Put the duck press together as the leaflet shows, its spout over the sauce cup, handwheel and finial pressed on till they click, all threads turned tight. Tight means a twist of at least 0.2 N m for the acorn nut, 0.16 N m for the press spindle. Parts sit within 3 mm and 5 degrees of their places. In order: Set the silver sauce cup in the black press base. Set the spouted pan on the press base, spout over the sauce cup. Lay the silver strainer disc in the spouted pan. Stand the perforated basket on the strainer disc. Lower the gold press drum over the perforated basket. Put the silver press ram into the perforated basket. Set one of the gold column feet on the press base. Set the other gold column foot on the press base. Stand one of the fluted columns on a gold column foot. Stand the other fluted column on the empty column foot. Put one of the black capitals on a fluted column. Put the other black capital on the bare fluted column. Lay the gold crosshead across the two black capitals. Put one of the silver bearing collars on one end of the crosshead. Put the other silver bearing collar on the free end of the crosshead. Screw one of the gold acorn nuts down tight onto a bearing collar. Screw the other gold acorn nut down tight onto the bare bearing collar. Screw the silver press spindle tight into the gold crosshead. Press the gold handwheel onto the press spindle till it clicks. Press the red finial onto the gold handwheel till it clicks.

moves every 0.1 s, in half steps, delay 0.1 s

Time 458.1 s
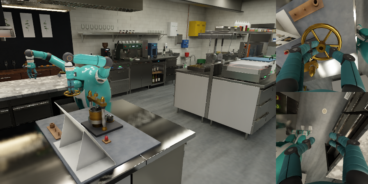C518 R237606695500600500410500543037t500472645i512526647m488527647e247565767 L386597561501600501467499594013t500515644i512484646m488486646e437558611

L576440463498476498500
L580446464500476500500
L582452465500474500500
L587460466500474498500
L590472470500474498500e506496507
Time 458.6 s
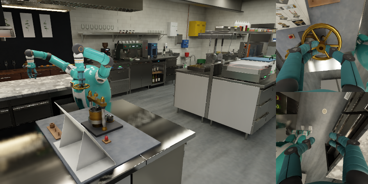C518 R237606695500600500410500543037t500472645i512526647m488527647e247565767 L406585553500600501447499585013t500515644i512484646m488486646e439557612

L592486473500474498500e514498507
Re502496502 L583502479498480498500e522506505
L567520487500488498500e530514506
L543528492500494500500e530514506
L521534495
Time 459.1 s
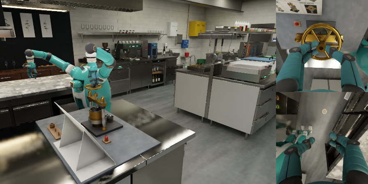C518 R237606695500600500410500543037t500472645i512526647m488527647e247564767 L426588548501600501435500576013t500515644i512484646m488486646e444559614

L506522499
hold
hold
hold
L500500502500504500500
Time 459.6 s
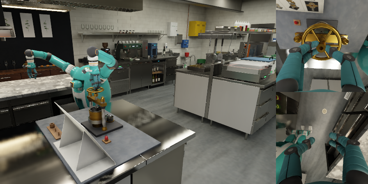C518 R237606695500600500410500543037t500472645i512526647m488527647e247564767 L427591548501600501435500576013t500515644i512484646m488486646e447560614

L502502502i500525488m500525488
L502504502500502500500
L500504502
L498506502
L498506500
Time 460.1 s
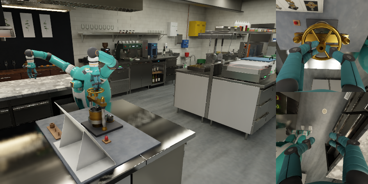C518 R237606695500600500410500543037t500472645i512526647m488527647e247564767 L427593548501600501436500577013t500515644i512484646m488486646e448561614

L500506500
L500506502
L500504502
hold
hold
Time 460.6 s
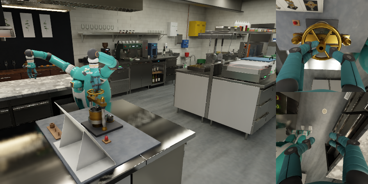C518 R237606695500600500410500543037t500472645i512526647m488527647e247564767 L427595548501600501436500577013t500515644i512484646m488486646e449562614

hold
L500502500
L500508500
L500510500
L500508502
L498508502
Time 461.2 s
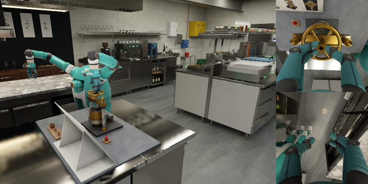C518 R237606695500600500410500543037t500472645i512526647m488527647e247564767 L427597548501600501436500577013t500515644i512484646m488486646e450562614

L500512500
L500516500
L500520500t500471484
L502526500t500470483m500524489
L502530500
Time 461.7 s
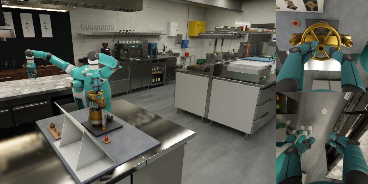C518 R237606696500600500410500543037t500472645i512526647m488527647e247564767 L427597548501600500436501577013t500515644i512484646m488486646e450563615

hold
hold
hold
hold
L502514500
L502502500
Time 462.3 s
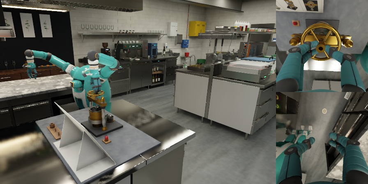C518 R237606696500600501410500543037t500472645i512526647m488527647e247564766 L427597548501600499436501577013t500514643i512484646m488485645e450563614

L502494500
L502488500
L500488502
Lt500469482i500524489
hold
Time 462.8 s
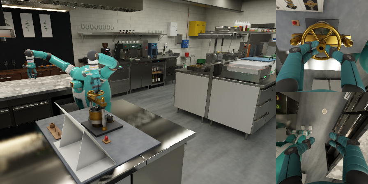C518 R237605695500600500410500543037t500472645i512526647m488527647e247565767 L427597548501600501436500577013t500515644i512484646m488486646e450563614

hold
L500496502t500476488i500518493m500518492
L500498500t500491497i500507498m500507498
L500498500t500501500i500499500m500499500
Lt500502500i500498500m500498500
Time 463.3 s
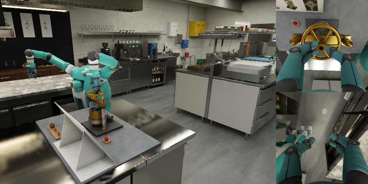C518 R237605695500600500410500543037t500472645i512526647m488527647e247564767 L427597548501600500436500577015t500516645i512484646m488485646e450563614

Lt500503499i500497499m500497499
L500498502t500503499i500497499m500496499
L500480502t500506500i500495500m500493500
L498464502500494500500t500505501i500495501
L493468506498476500500i500497501
